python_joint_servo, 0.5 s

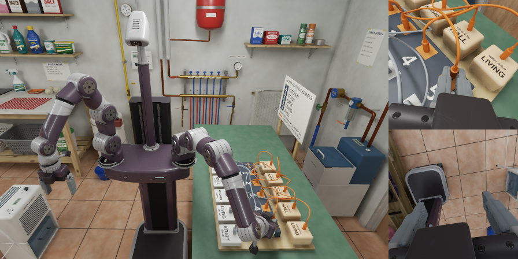R joints 31 -5 18 125 0 41 -31, 286 -324 151, 0 0 -100, 0 -100 0, 94. L joints 27 55 12 70 123 -77 -42, 378 554 78, -58 62 -53, 73 68 0, 12. Torso joints 726. Base. Camera 965 224 823, -88 1 -48, 1 100 1
right.servo_j([0.545, -0.086, 0.317, 2.186, 0.000, 0.723, -0.545])
right.gripper.move(0.094)
left.servo_j([0.469, 0.962, 0.208, 1.221, 2.147, -1.343, -0.734])
left.gripper.move(0.012)
torso.move(0.726)
base.move(0.000, 0.000, 0.000)

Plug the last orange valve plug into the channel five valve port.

left.servo_j([0.467, 0.968, 0.207, 1.216, 2.148, -1.344, -0.734])
left.gripper.move(0.000)
